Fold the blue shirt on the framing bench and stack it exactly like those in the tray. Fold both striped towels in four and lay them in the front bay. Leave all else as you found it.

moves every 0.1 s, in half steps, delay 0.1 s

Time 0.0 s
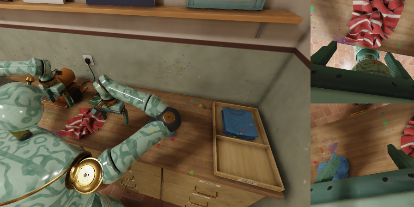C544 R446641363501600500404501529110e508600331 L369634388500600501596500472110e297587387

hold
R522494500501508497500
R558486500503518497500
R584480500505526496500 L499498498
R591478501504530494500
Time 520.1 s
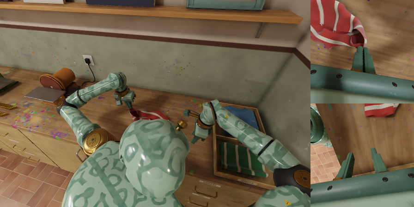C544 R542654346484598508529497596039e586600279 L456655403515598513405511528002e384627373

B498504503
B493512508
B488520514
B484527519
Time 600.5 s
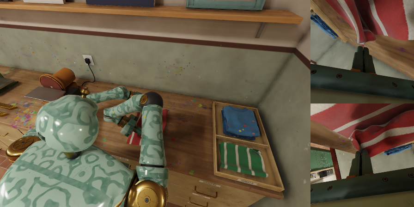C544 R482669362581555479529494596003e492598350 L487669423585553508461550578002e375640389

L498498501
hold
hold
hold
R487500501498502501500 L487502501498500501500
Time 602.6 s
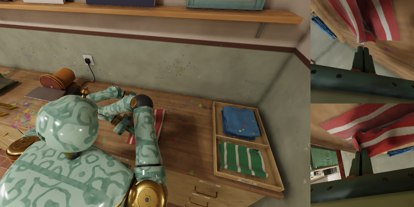C544 R472671364579556474533497594003e482601350 L478671425585553505462553576002e367644388

R529496490499498498500 L524496495504500498500
R527496491 L526496494504500498500
R527496491 L526496494
R526496494499500498500 L524494495
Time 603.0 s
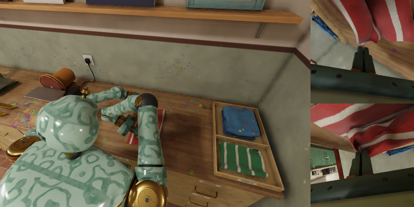C544 R478671363580555475532497595003e487600350 L483670424585552506463552577002e371642388

R517498495 L516496498502500499500
hold
hold
hold
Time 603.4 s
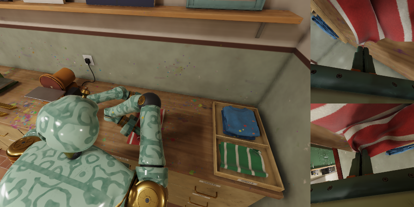C544 R481670362580554475531496595003e490599350 L486670423585552506463551577002e374642388

R509482496505500507500e532490498 L510482498507498506500
R517468495511498515500 L522466495512498513500
R526460494512496519500 L529456490516498517500
R526460494511496517500 L527460491514498518500
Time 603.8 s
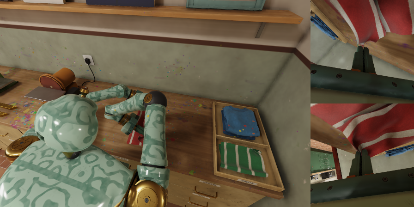C544 R483667362578559478531494595003e496596349 L488666423583555508461547579002e376638389

R523458497511496517500 L524456496513498516500
R524460496511496517500 L526456496513498516500
R529462492509496516500 L531458492512498514500
R533466491508498514500 L535464490512496513500
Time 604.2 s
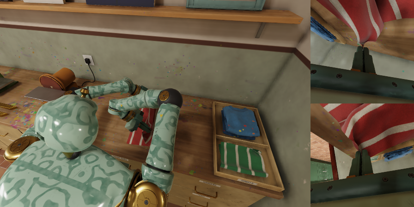C544 R488659362570570487528490595003e510589344 L493658422576564515455534582002e384627390

R534468493508498514500 L537466491509496511500
R534468493508498514500 L537464491509496511500e551456488
R534466493508498514500 L539464490508496510500e552456485
R534466493510500513500 L539464490508496510500
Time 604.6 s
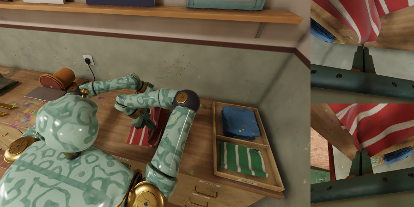C544 R495652360562578493527487595003e523585336 L501650420570569521450525583002e394618388

R534466493510500513500 L537464491509496511500
R536468492508498514500 L537464491508496510500
R537482491507498512500 L541478490509496507500
R539498490506500510500 L544494491509496505500
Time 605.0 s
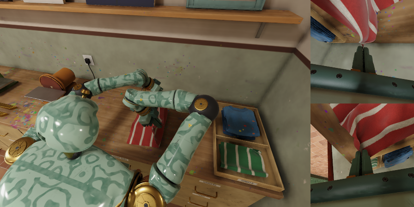C544 R502646359554584499528484595003e534583326 L509643419564572526447517583002e405611383

R539506490505500507500 L546504492506496504500
R536508492504498505500 L540506492505496502500
R509514496498500496500 L508516499500498496500
R479524502492502486500 L473524507495502489500
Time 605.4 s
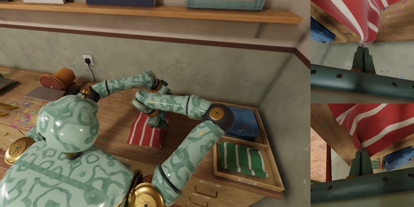C544 R511647357548588503528482594003e544585319 L519644417561573531444511582002e416611378

R458528509490502480500 L451530513489504485500
R457528507490502480500 L447532513489504485500e425528538
R462528503490502480500 L452532509489502485500e429530532
R462530503490502480500 L454532508489502485500e431534526
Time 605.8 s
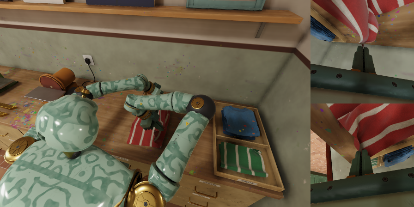C544 R504653359560580496527485595003e534585329 L510650419568568525447522582002e405616384

R457532507490502480500 L451536512489504485500e436542522
R456532507488504481500 L451536512489504483500e434546518
R457532505488504481500 L451536512487504484500
R457534505488504481500 L453536511487504484500
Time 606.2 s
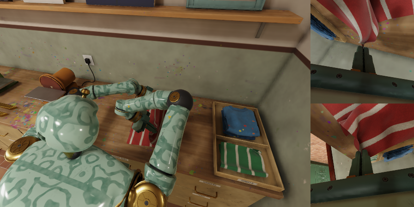C544 R495659360570570488527489596003e518588340 L501657421576562519452534581002e391624389

R456534507488506481500 L453536511489504483500
R455534506488506481500 L451536512489504483500
R455532506489504483500 L450536510487502484500
R457530505489504483500 L454532508489502485500
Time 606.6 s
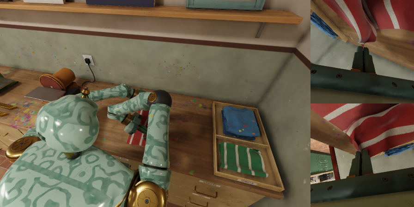C544 R486666362579559480529493595003e500594348 L491665423583555511459546579002e380635390

R473518502 L470520506494502490500
R489506500 L486508503
hold
hold
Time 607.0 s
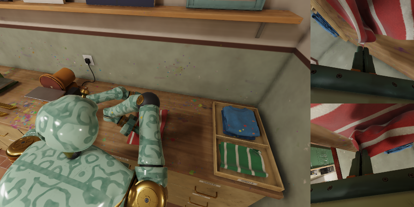C544 R482670363582553477530495595003e489598350 L486669424586550508463552577002e374642388

hold
R497498499499500498538 L496496502498500501538
R496496500 L494494502
R494494500 L492492501
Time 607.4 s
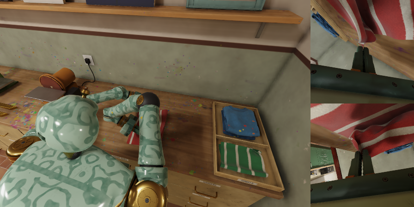C544 R481670363582553477530495595020e489598350 L486668424586551507463552577002e374642388

R490486502501500502500 L489488500
R478458498505500511500e513474490 L470462500500498504500e471466503
R468434496509502522503 L449438497496496510504e457442505
R478440488510502530500 L445440492489490515500e458436504
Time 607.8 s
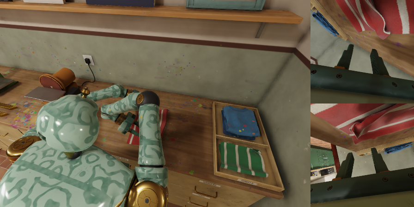C544 R478664363579557478530495595044e489596349 L481663425585552508461552576043e371639389

R494464481512502534503 L454462489482486518503e470444501
R507476480513502536500 L461474490478484520500e480448499
R509478479513502536504 L461474490477484518504e484448498
R505476476513502536500 L458472487477484518500
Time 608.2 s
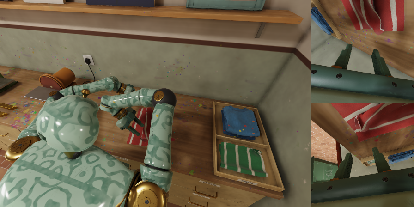C544 R477657360565574483532494594047e504591346 L473656423578562509449555566046e364627389

R503478477512502534500 L461474488479486517500
R504484488509502522500 L477482492486492512500
R502494495
hold
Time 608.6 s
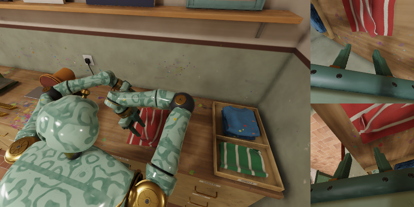C544 R478652356546588490535493594051e520592342 L465651421570572507437557553050e361619388

hold
hold
hold
B500496500
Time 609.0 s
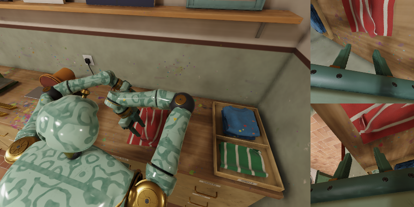C544 R478652356546588489535493594051e520592342 L465651421569572507437557553050e361618388

B501485501
B501469502
B502455502
B502446502
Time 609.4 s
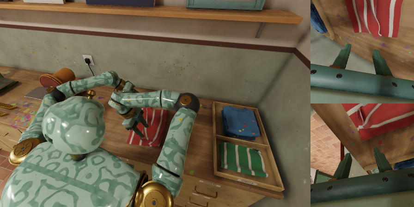C544 R485652355546588489534493594051e526592340 L472651419570571507437557552050e367618387

B502444503
B502449503
B502459503
B501474502
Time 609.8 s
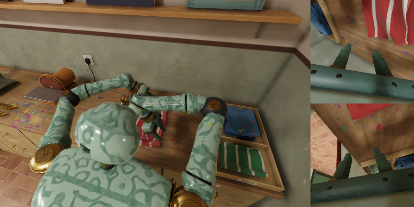C544 R507652349546588490534493594051e547592335 L493651414569572507436556552050e387618381

hold
hold
hold
hold
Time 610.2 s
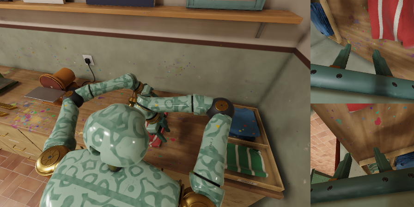C544 R510652348546588490533493594051e553592334 L497651413569572508436557552050e393618379

hold
hold
hold
R497504503499484503500 L504506498500496506500
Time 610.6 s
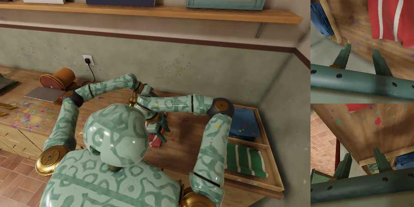C544 R510652348546588490533493594051e553592334 L497651413569572508436557552050e393618379

R497512508496470506500 L511512500501494513500
R495514509494462507500 L513516499500492515500
R493514509494462507500 L511516500502492514500
R491514510496462506500 L511516500502490514500
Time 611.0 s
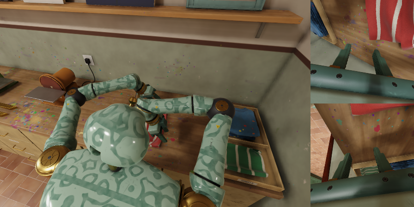C544 R509655350545589496514497599051e553593334 L498654413563577510429551549050e397616379

R493514509496462506497 L511516500502490514497
R495514509496462506500 L510516498501492517500
R495514509494462507500 L509516501501492517500
R493514509494462507500 L509516501502492514500
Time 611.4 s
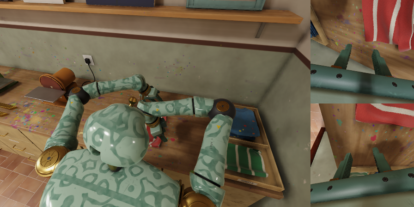C544 R508658352540591505486500599048e554593334 L501657413553583515421543545047e403613380

R491514510494464507500 L511514500502492514500
R491514510496464506500 L510514498502492514500
R493514509497462508500 L511514500502490514500
R493514509497462508500 L511516500502490514500
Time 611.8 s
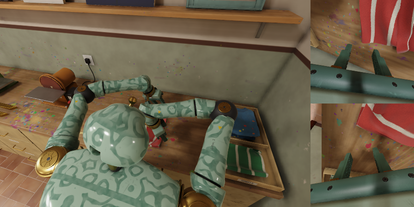C544 R506661355534593512460503592048e556595334 L503661414543588518415534540047e410610379

R492512508494462507500e517516499 L510514498500492515500
R490514508494462507500 L510514498501492517500
R490514508496462506500 L509514501502492516500
R492514508496462506500 L511516500502492514500
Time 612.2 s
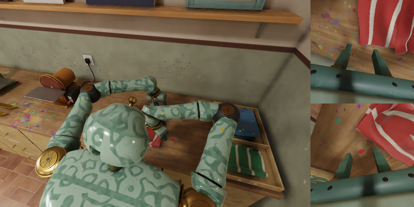C544 R505664357525595516437504577048e560598334 L505664414532592521409523534047e418608378

R492512508496462506497 L508514499502492514497
R492514508494464507500 L508514499502490514500
R492514506494464507500 L510512498502490514500
R492514506494462507500 L511514500500492515500
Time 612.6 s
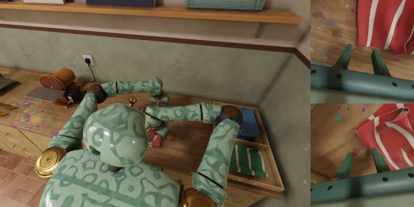C544 R503667358518597518420504560045e563600333 L507667414522595523406515529044e427608377

R492512506496462506500 L510514498500492515500
R490514508497462508500 L510514498502492514500
R492512506497466508500 L508512499502492514500
R495508504497478503500 L506508500
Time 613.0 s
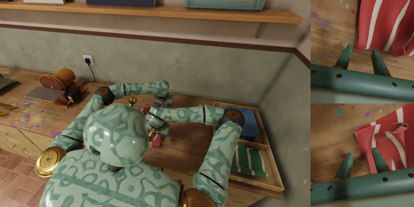C544 R501670360507598518405501533045e566603332 L509670414509596525403503523044e436609374

hold
hold
L497498499
R499502498501500502497 L500504500500500500497
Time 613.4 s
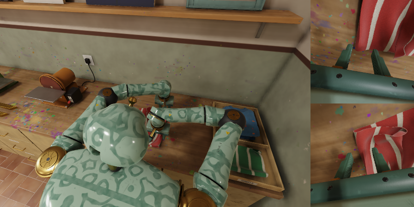C544 R501671361505598517404500526045e567605332 L509671414506597525402501522044e440610373

R497528503500502500500 L503530503500498500500e510510498
R497550508500504500500 L508556503500496500500
R497548508 L505552502
R500528504 L503530501
